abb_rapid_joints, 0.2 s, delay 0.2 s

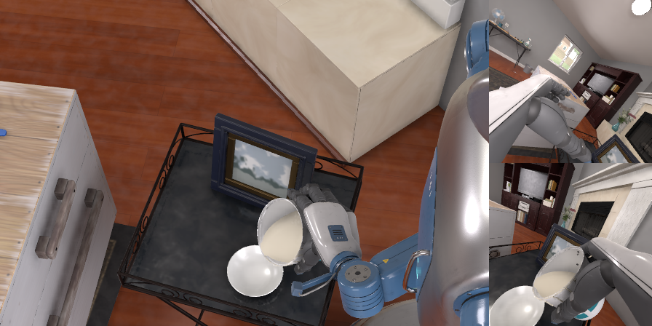R joints -25 9 -38 117 -72 -100 112, 377 -221 609, 39 -31 -86, 17 -90 41, 136, tips 20 -12 176, 30 152 175, 5 140 178, -18 138 173, -39 137 151. L joints -19 47 -24 115 -3 19 105, 492 134 765, 15 -97 -17, -96 -10 -26, 136, tips 21 15 175, 30 -148 177, 6 -149 178, -18 -150 173, -40 -147 146. Torso joints 320. Camera 315 590 2186, 11 -52 -85, -99 -16 -3
T_ROB_R: MoveAbsJ [-24.9,9.5,-37.9,117.4,-71.6,-99.8,112.2], vmax, fine, tool0;
T_ROB_R: g_MoveTo 136.3;
T_ROB_R: Set_thumb [19.6,-11.8,175.9];
T_ROB_R: Set_index [29.7,152.3,175.4];
T_ROB_R: Set_middle [4.8,139.9,178.0];
T_ROB_R: Set_ring [-17.8,137.9,172.8];
T_ROB_R: Set_little [-38.8,137.1,151.0];
T_ROB_L: MoveAbsJ [-18.8,46.8,-24.0,114.9,-3.3,18.7,104.8], vmax, fine, tool0;
T_ROB_L: g_MoveTo 136.3;
T_ROB_L: Set_thumb [21.3,15.4,175.3];
T_ROB_L: Set_index [29.9,-148.4,177.0];
T_ROB_L: Set_middle [5.6,-149.0,177.9];
T_ROB_L: Set_ring [-17.8,-149.9,172.6];
T_ROB_L: Set_little [-39.9,-147.0,145.9];
Set_torso [319.5];

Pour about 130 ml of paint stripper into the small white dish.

T_ROB_R: MoveAbsJ [-23.2,7.8,-38.3,116.9,-72.9,-102.8,104.1], vmax, fine, tool0;
T_ROB_R: g_MoveTo 122.1;
T_ROB_R: Set_thumb [21.5,22.0,180.9];
T_ROB_R: Set_index [29.5,132.3,180.7];
T_ROB_R: Set_middle [5.6,128.2,178.0];
T_ROB_R: Set_ring [-17.6,135.4,173.3];
T_ROB_R: Set_little [-39.1,139.4,149.8];
